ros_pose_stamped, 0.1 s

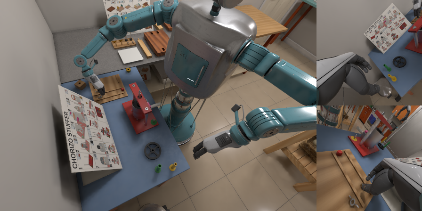R 508 -341 52, 0 0 -100, 0 100 0, 5, tips 15 32 124, 16 61 125, 6 44 74. L 449 332 301, 0 0 -100, -91 42 0, 52, tips 15 -13 124, 21 -80 125, 4 -80 125. Base. Camera 730 286 840, -45 -33 -83, -70 71 10
right_pose: {position: {x: 0.5077, y: -0.3412, z: 0.0524}, orientation: {x: 0.002, y: 1.000, z: 0.002, w: 0.000}}
right_gripper: {position: 0.0052}
right_thumb: {thumb_x: 0.0154, thumb_y: 0.0320, thumb_z: 0.1241}
right_index: {index_x: 0.0158, index_y: 0.0608, index_z: 0.1250}
right_middle: {middle_x: 0.0064, middle_y: 0.0437, middle_z: 0.0743}
left_pose: {position: {x: 0.4494, y: 0.3321, z: 0.3013}, orientation: {x: -0.539, y: 0.842, z: 0.001, w: 0.000}}
left_gripper: {position: 0.0523}
left_thumb: {thumb_x: 0.0152, thumb_y: -0.0131, thumb_z: 0.1241}
left_index: {index_x: 0.0211, index_y: -0.0804, index_z: 0.1252}
left_middle: {middle_x: 0.0038, middle_y: -0.0805, middle_z: 0.1252}
base: {forward: 0.0000, left: 0.0000, turn_left: 0.000}

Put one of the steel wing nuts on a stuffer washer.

right_pose: {position: {x: 0.5077, y: -0.3412, z: 0.0344}, orientation: {x: 0.002, y: 1.000, z: 0.001, w: 0.001}}
right_gripper: {position: 0.0058}
right_thumb: {thumb_x: 0.0154, thumb_y: 0.0318, thumb_z: 0.1241}
right_index: {index_x: 0.0157, index_y: 0.0612, index_z: 0.1251}
right_middle: {middle_x: 0.0064, middle_y: 0.0433, middle_z: 0.0747}
left_pose: {position: {x: 0.4496, y: 0.3322, z: 0.3012}, orientation: {x: -0.539, y: 0.842, z: 0.001, w: 0.000}}
left_gripper: {position: 0.0521}
left_thumb: {thumb_x: 0.0154, thumb_y: -0.0132, thumb_z: 0.1241}
left_index: {index_x: 0.0211, index_y: -0.0809, index_z: 0.1252}
left_middle: {middle_x: 0.0039, middle_y: -0.0812, middle_z: 0.1251}
base: {forward: 0.0001, left: 0.0002, turn_left: 0.000}
